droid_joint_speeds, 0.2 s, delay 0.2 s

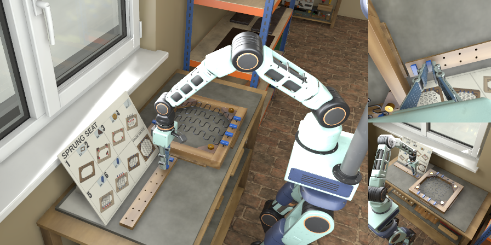R joints -28 52 -16 91 20 40 2, 550 156 54, 0 0 -100, 0 100 0, 15. Torso joints 414. Base. Camera 115 1137 1070, 28 -75 -60, -92 -38 5

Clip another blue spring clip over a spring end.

[-0.02, -0.15, -0.04, 0.03, -0.05, 0.13, 0.03, 0.94, 0.000, 0.000, 0.000, 0.00]
